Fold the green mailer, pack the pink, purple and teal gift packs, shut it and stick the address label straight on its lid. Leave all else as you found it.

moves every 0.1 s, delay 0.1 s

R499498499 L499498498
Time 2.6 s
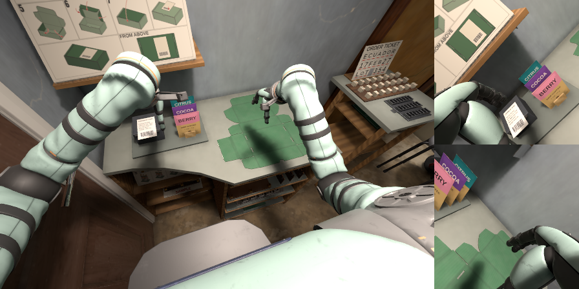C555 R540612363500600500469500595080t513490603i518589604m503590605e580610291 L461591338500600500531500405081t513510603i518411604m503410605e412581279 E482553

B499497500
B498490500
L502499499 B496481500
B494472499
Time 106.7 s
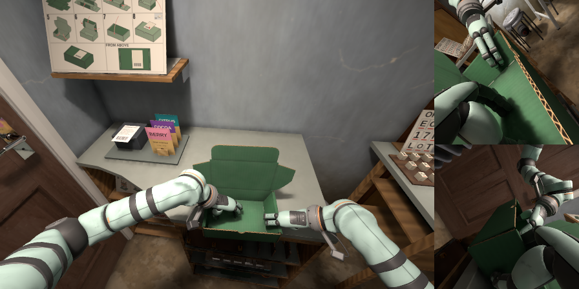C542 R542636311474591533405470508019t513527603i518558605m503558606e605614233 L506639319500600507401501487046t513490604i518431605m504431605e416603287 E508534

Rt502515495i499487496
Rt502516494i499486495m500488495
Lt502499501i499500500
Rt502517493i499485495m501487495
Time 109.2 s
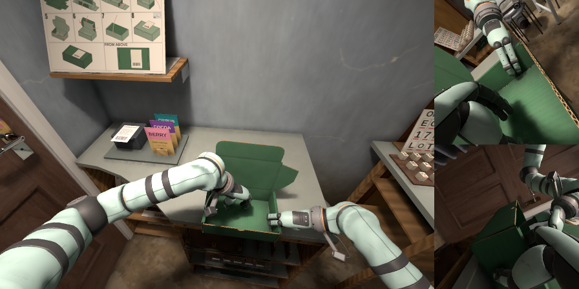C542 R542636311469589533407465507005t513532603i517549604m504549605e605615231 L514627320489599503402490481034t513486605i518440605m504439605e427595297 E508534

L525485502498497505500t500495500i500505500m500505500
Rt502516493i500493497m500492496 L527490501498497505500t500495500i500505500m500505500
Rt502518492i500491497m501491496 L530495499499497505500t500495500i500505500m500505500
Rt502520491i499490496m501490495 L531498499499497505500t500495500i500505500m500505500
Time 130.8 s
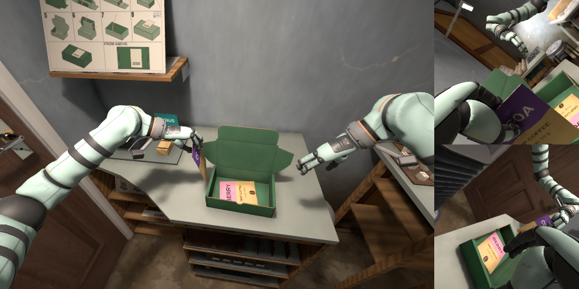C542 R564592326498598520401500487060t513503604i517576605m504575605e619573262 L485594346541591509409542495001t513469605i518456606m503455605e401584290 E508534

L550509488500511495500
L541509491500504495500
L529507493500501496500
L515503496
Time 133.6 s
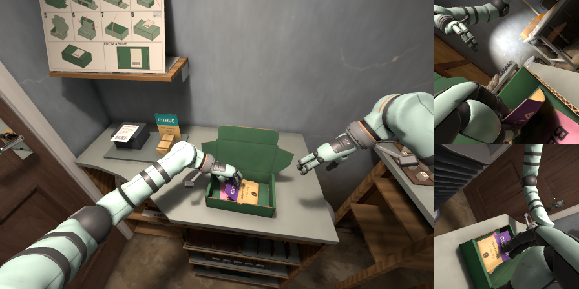C542 R564592326498598520401500487060t513503604i517576605m504575605e619573262 L513629340540592500409540514001t512469605i518456605m503455605e426601291 E508534

Lt500509500i500489501m500489501
Lt500513500i500484500m500487500
Li500485500m500488500
Li500492499
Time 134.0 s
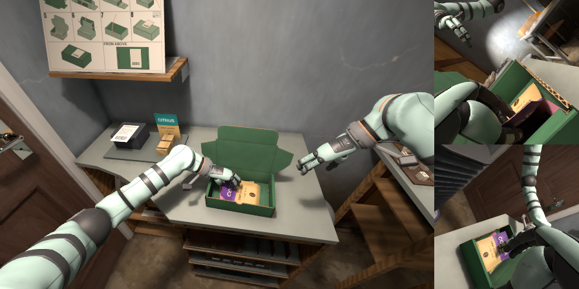C542 R564592326497598521401500487060t513503604i517576605m504575605e619573262 L511633340538592501409538514011t512473605i518450606m503449606e426602291 E508534

hold
hold
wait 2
L499497499500500501500
L495494500501499504500
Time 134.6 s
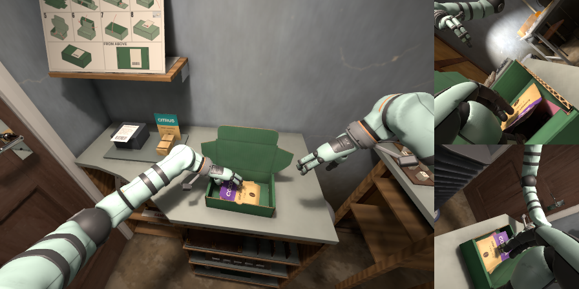C542 R564592326497598521401500487060t513503604i517576605m504575605e619573262 L511633340538592501408538514030t512482605i518440605m503439606e426601291 E508534

L491488501501497507500
L486477502500492508500
L481467502500485508500t500498500i500502500m500502500
L474464504499476505500t501494499m500502499
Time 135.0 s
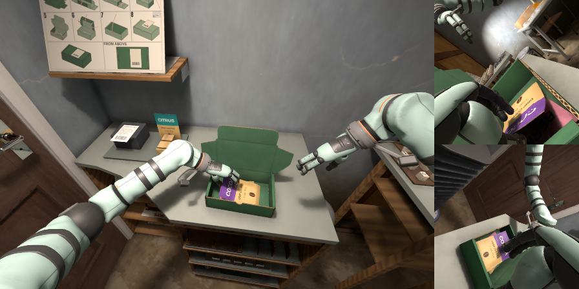C542 R564592326497598520401500487060t513503604i517576605m504575605e619573262 L507627341529595503405529509030t512482605i518440605m503439606e421597293 E508534

L468465506498470500500t500498500m500502500
L462469508498468498500m500501500
L458472509498468498500e467488485
L457474510498468499500t500501500e472489485
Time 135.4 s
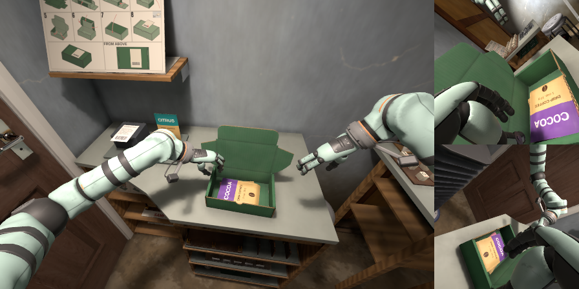C542 R564592326497598521401500487060t513503604i517576605m504575605e619573262 L493613344523597513409526468025t513479604i518441605m503441605e404589290 E508534

L457476512498468499500e477488487
L459478517499470499500e483489491
L462481523500473499500
L467486534501479499500
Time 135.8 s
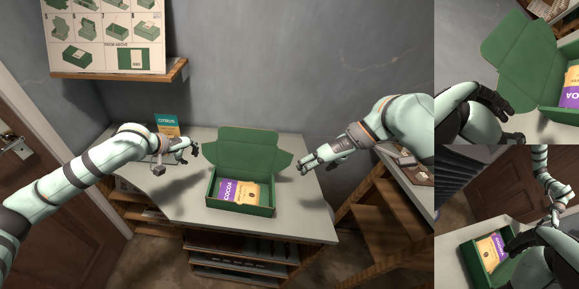C542 R564592326498598521401500487060t513503604i517576605m504575605e619574263 L474603351517596520434526429026t513480604i518441605m503441605e394584284 E508534

L471491544502484500500
L474493549503486501500
L475493549504487501500
L475493549504487501500
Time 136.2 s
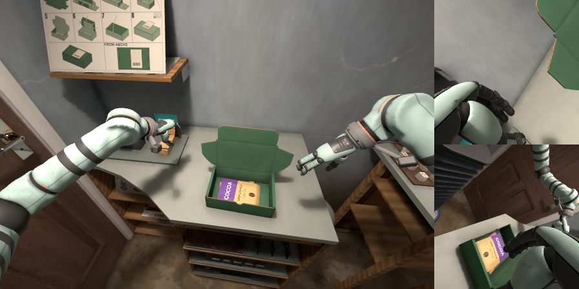C542 R564592326498598520401500487060t513503604i517576605m504575605e619574263 L461598369511596527456529415026t513480604i518441605m503441605e395581287 E508534

L475494549504487501500
L475494550504487501500
L476495550504487500500
L480498550504488500500
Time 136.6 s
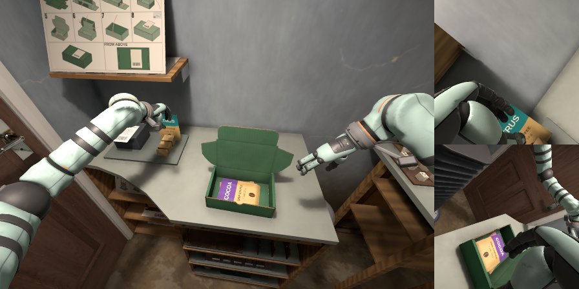C542 R564592326498598521401500487060t513503604i517576605m504575605e619574262 L449596392504594533473533410026t513480604i518441605m503441605e403579294 E508534

L486501547503491501500
L494504536502495501500
L500506524502497501500
L502504511
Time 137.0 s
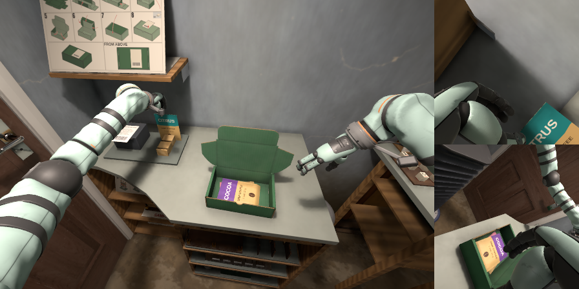C542 R564592326498598520401500487060t513503604i517576605m504575605e619574262 L442596412500593537485536408026t513480604i518441605m503441605e417573303 E508534

hold
hold
hold
hold
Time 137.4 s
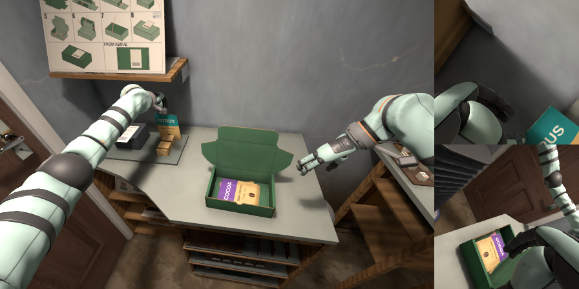C542 R564592326498598521401500487060t513503604i517576605m504575605e619574262 L442597415498592538486537408026t513480604i518441605m503441605e422571305 E508534

hold
L501499498
L502499497
hold
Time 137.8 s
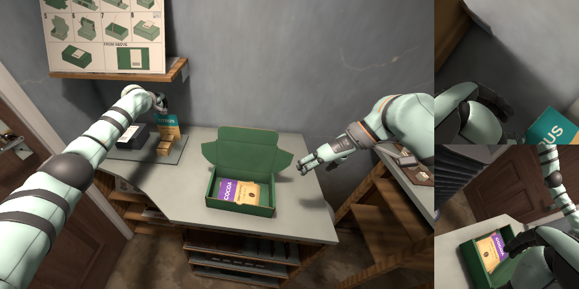C542 R564592326498598520401500487060t513503604i517576605m504575605e619574262 L442598415498592538486537408026t513480604i518441605m503441605e422571305 E508534

hold
hold
L499506497
L499514496500499500500
L499521496500498500500
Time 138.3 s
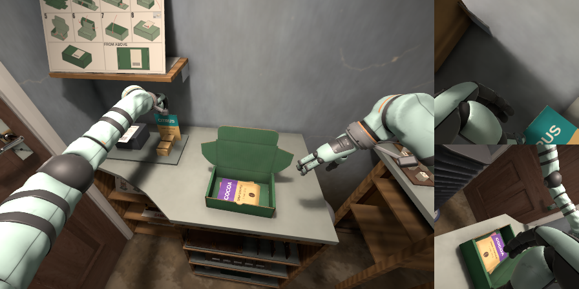C542 R564592326498598521401500487060t513503604i517576605m504575605e619574262 L442599415498593538486537408026t513480604i518441605m503441605e422572305 E508534

L499525497
L499520497
L499513497
L500506498
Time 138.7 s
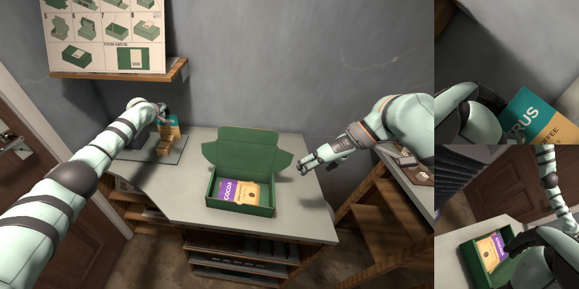C542 R564592326498598520401500487060t513503604i517576605m504575605e619574262 L442609414498593538488537408026t513480604i518441605m503441605e423577304 E508534

hold
hold
Lt500497500i500503500m500503500
Lt500495500i500505500m500505500
Lt500495500i500505500m500505500
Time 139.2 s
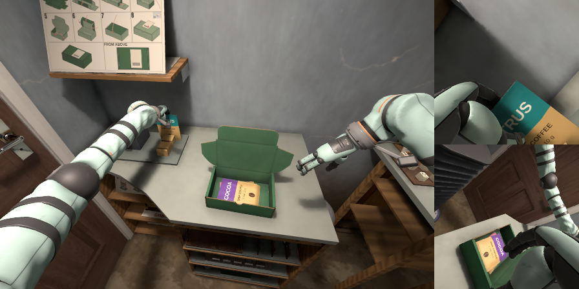C542 R564592326498598521401500487060t513503604i517576605m504575605e619574262 L442611414498593538488537408025t513480604i518442605m503442605e423577304 E508534

Lt500496500i500505500m500506500
Lt500496500i500505500m500506500
Lt500496500i500505500m500506500
Lt500496500i500505500
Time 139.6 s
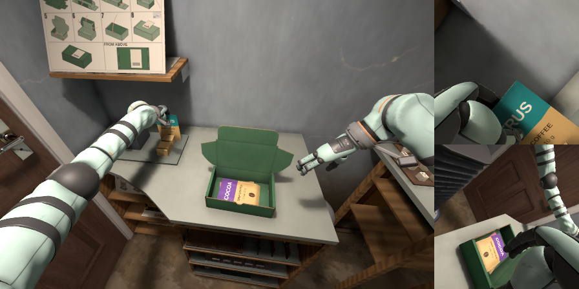C542 R564592326498598520401500487060t513503604i517576605m504575605e619574262 L442611414498593538488537408013t513474604i518448605m503449606e423577304 E508534

Lt500496500
Lt500497499i500502499m500502499
Lt500496499i500503499m500503499
Lt500496499
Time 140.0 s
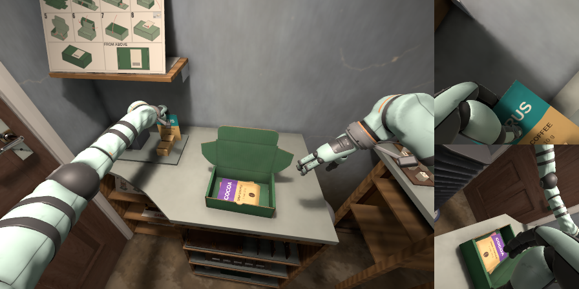C542 R564592326498598520401500487060t513503604i517576605m504575605e619574262 L442611414498593538488537408005t513470605i518453605m503453605e423577304 E508534

hold
hold
Li500502500m500501500
hold
hold
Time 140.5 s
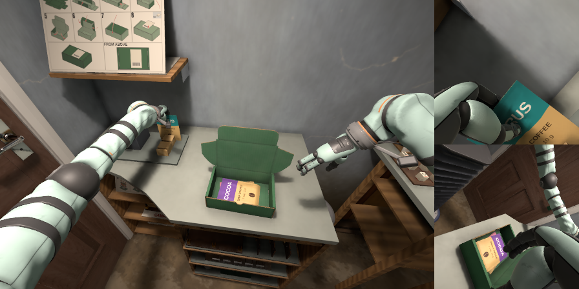C542 R564592326498598520401500487060t513503604i517576605m504575605e619574262 L442611414498593538488537408000t513468604i518454605m503455605e423577304 E508534

Lm500501500
hold
L499497497t500499500
hold
hold
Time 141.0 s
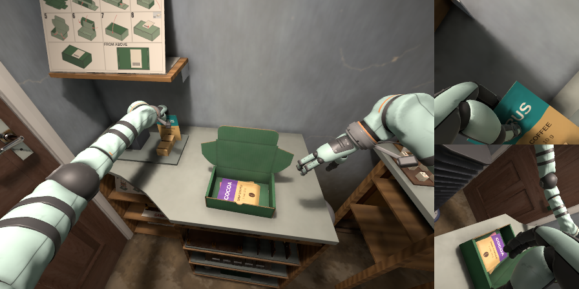C542 R564592326498598520401500487060t513503604i517576605m504575605e619574262 L442611414498593538488537408000t513468604i518455605m503456605e423577304 E508534

Lt500499500
hold
Lt500497499i499502499m500501500
Lt500496499
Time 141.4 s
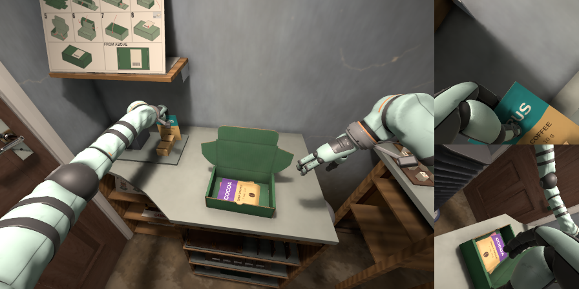C542 R564592326498598520401500487060t513503604i517576605m504575605e619574262 L442611414498593538488537408000t513468604i518455605m503456605e423577304 E508534

hold
hold
Li500503499m500501499
hold
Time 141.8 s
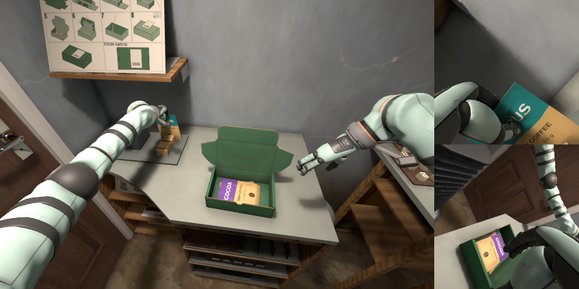C542 R564592326498598520401500487060t513503604i517576605m504575605e619574262 L442611414498593538488537408000t512468604i517455605m503456605e423577304 E508534

hold
L500489498500503499500
L500480498500506499500
L500470496500510500500
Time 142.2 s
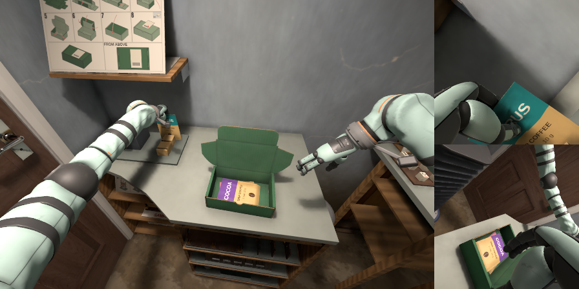C542 R564592326498598520401500487060t513503604i517576605m504575605e619574262 L442609414499593538486537408000t513468604i518455605m503457605e422577304 E508534

L501464491500513500500
L507471477500516500500
L513482463500518500500
L517490453500518499500
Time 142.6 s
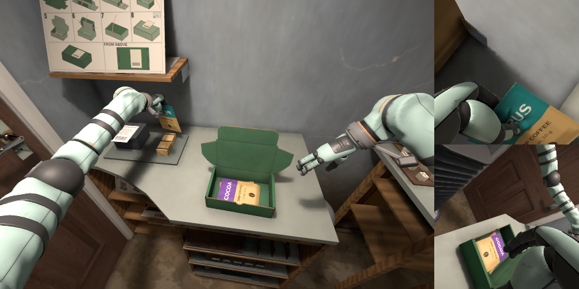C542 R564592326497598520401500487060t513503604i517576605m504575605e619574262 L443597409506593537469537412000t513468604i518455605m503457605e415574302 E508534

L519495447500519499500e465510477
L520497445500520500500
L521498445499520500500
L522498445499519499500
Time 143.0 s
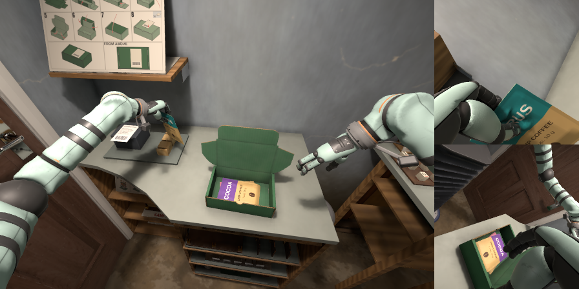C542 R564592326497598520401500487060t513503604i517576605m504575605e619573262 L452594388516592535446538425000t513467604i518455605m503457605e399578292 E508534

L522498445499519499500
L522498446499520499500
L522498448499521499500
L527498457499524499500
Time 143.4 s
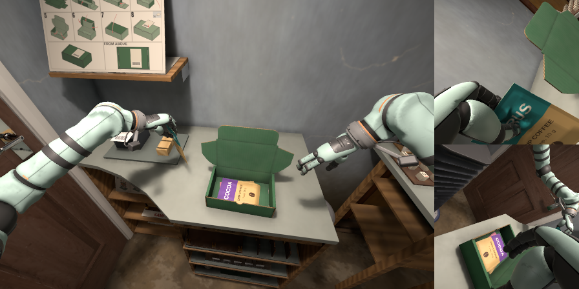C542 R564592326497598520401500487060t513503604i517576605m504575605e619573262 L462593364525592529427538444000t513467604i518455605m503457605e390579283 E508534

L533499467499527498500
L539499476499530497500
L542499482500532496500
L544500485500530495500
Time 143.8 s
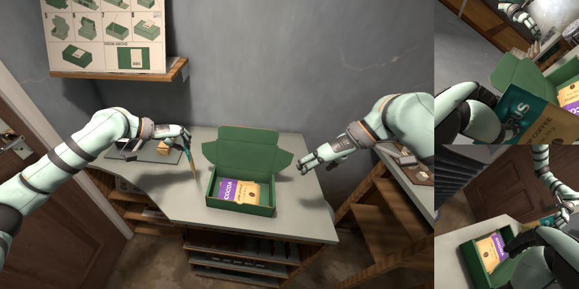C542 R564592326498598521401500487060t513503604i517576605m504575605e619573263 L477593349537592517411540476000t513467604i518454605m503456605e394582286 E508534

L546502486500526495500
L549505487500517495500
L549509488500508495500
L539508491500503496500
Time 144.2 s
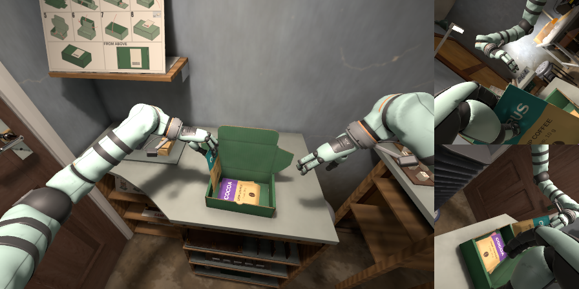C542 R564592326498598520401500487060t513503604i517576605m504575605e619573262 L497595343547588501412546510000t512467604i518454605m503456605e411586295 E508534

L526506494500501497500
L512502496
L502500498
hold
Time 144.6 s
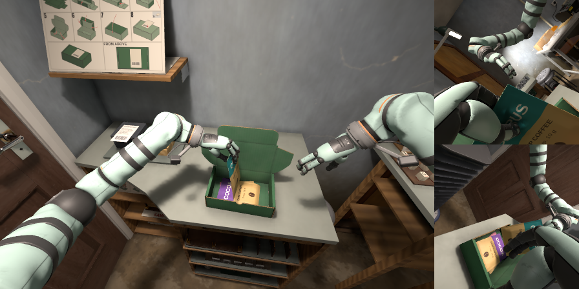C542 R564592326497598521401500487060t513503604i517576605m504575605e619573262 L510598340550586499414550513000t512467604i518454605m503456605e419590296 E508534

L499498499
hold
hold
L499499500
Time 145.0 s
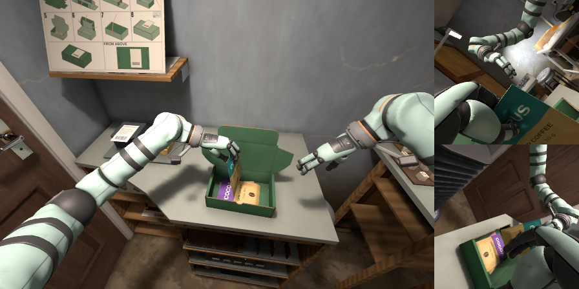C542 R564592326498598521401500487060t513503604i517576605m504575605e619573262 L510598340550586499414550513000t512467604i518454605m503456605e419590296 E508534

hold
L499498500
hold
hold
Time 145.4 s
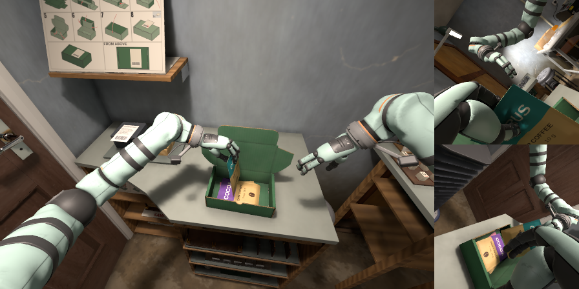C542 R564592326497598520401500487060t513503604i517576605m504575605e619573262 L510598341550586499414550513000t512467604i518455605m503456605e419590296 E508534

hold
hold
hold
L509503497
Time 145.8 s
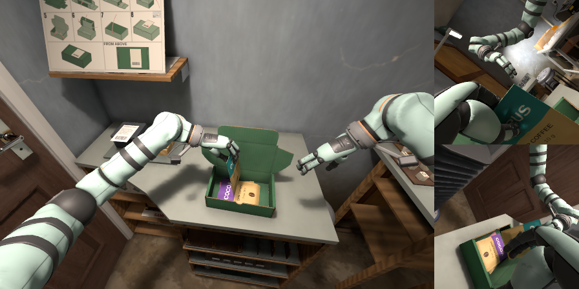C542 R564592326497598521401500487060t513503604i517576605m504575605e619573262 L510598341550586499414550513000t512468604i518455605m503456605e419590297 E508534

L520507494
L533512492
L541517490
L535520491
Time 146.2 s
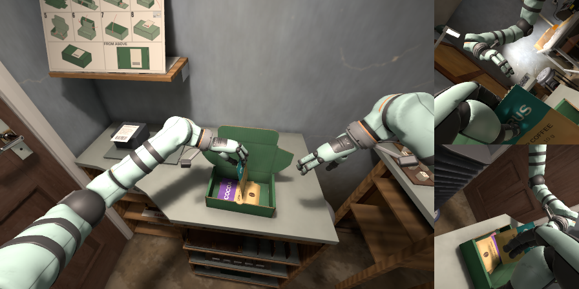C542 R564592326498598521401500487060t513503604i517576605m504575605e619573262 L519602339550586499414550513000t512468604i518455605m503456605e425592297 E508534

L520523494501500501500
L495527499501500504500
L473530504501500506500
L465534506501500506500
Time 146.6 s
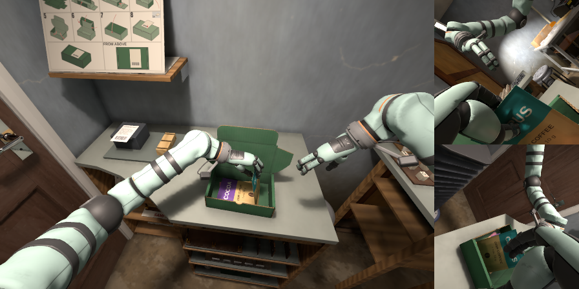C542 R564592326497598521401500487060t513503604i517576605m504575605e618573262 L527613337548588499413547513000t512468604i518455605m503456605e431597296 E508534

L468536506501500506500
L477531503501500505500
L487522501501500504500i500503499
L494510500t501501499i500498500m500497500
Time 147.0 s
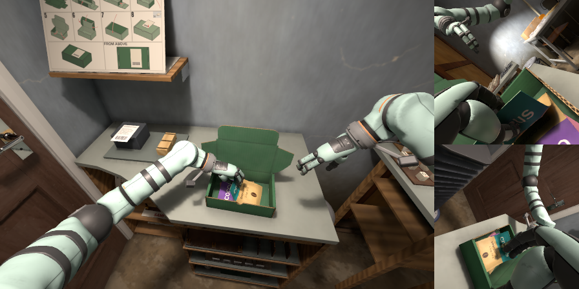C542 R564592326498598520401500487060t513503604i517576605m504575605e619573262 L514628340541591501409540514000t512468604i518455605m503456605e427600292 E508534

L498502499t501508500i500490500m500490500
Lt501513500i500485500m500488500
Lt500513500m500487500
Lt500508500
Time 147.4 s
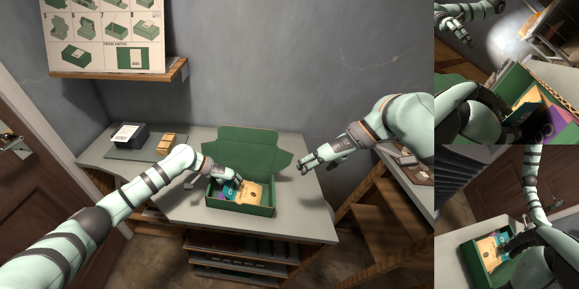C542 R564592326497598521401500487060t513503604i517576605m504575605e619573262 L512632340539592501409538514014t513474604i518447605m503448605e426601291 E508534

Li500497500
hold
L499498499500500501500
L495495500501500504500
